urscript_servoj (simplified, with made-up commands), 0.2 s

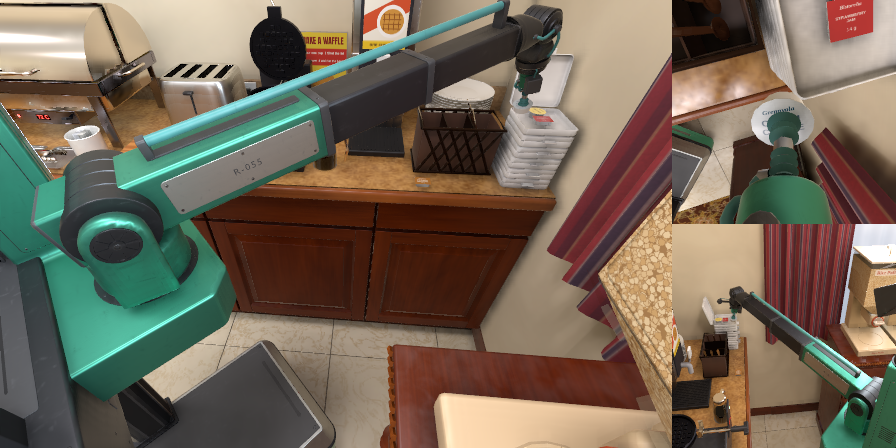R joints 10 99 197 204 0 -81 -57, 966 -157 1125, 30 -5 -95, 69 -67 25, 0. Torso joints 677. Camera 65 -479 1474, 47 56 -68, 77 -64 0
servoj([0.1706, 1.7207, 0.197, 0.204, 0.0056, -1.4113, -0.9944])
rq_move(255)
set_torso([0.677])

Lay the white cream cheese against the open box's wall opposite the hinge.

servoj([0.1900, 1.7175, 0.229, 0.236, 0.0068, -1.5608, -1.0132])
